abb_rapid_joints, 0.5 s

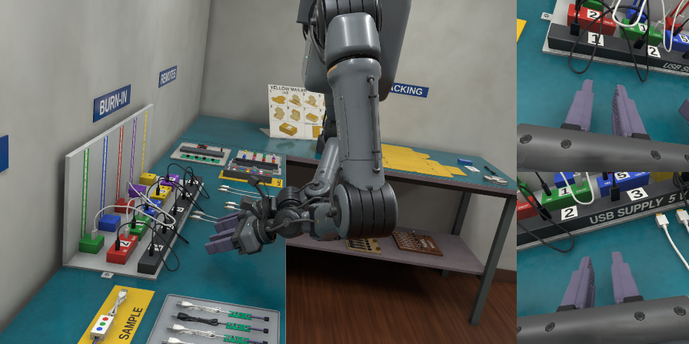R joints -21 16 -69 89 72 -10 -161, 240 -90 41, 86 -10 -50, -12 -99 0, 25. L joints -14 29 -79 100 64 -13 -154, 239 77 61, 85 -18 -50, -13 -98 12, 27. Torso joints 589. Base. Camera 148 1174 605, 1 -95 -30, -99 -5 14
T_ROB_R: MoveAbsJ [-21.0,15.6,-68.9,89.1,72.1,-10.2,-161.1], vmax, fine, tool0;
T_ROB_R: g_MoveTo 24.7;
T_ROB_L: MoveAbsJ [-14.4,29.4,-78.9,99.6,63.5,-13.2,-154.4], vmax, fine, tool0;
T_ROB_L: g_MoveTo 26.7;
Set_torso [589.2];
Set_base [0.0,0.0,0.0];

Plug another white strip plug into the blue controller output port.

T_ROB_R: MoveAbsJ [-21.0,15.5,-68.9,89.0,72.1,-10.1,-161.0], vmax, fine, tool0;
T_ROB_L: MoveAbsJ [-14.4,29.4,-78.9,99.7,63.5,-13.2,-154.4], vmax, fine, tool0;
Set_base [0.0,-59.3,0.0];
